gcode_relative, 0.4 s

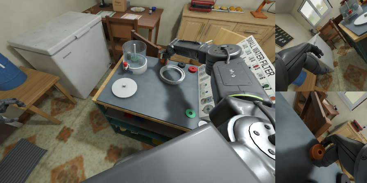R 664 -470 29, 0 0 -100, 91 -42 0, 46, tips 13 10 105, 20 68 105, 5 69 105, -8 33 53, -18 33 48. L 457 350 159, 28 -12 -95, -87 39 -31, 40, tips 13 -13 104, 20 -66 105, 5 -65 105, -8 -34 56, -18 -32 50. Base. Head -22 54. Camera 121 -27 534, 55 -22 -81, -37 -93 0

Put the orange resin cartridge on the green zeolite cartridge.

T1 G91 G1 X-0.7 Y0.6 Z7.1 A0.0 B0.0 C0.0 S31.0
T1 M100 (index) 0.1 -1.4 -0.6
T1 M100 (middle) 0.0 -1.1 -0.1
T1 M100 (ring) 0.0 -0.1 -1.0
T1 M100 (little) 0.6 0.1 -2.6
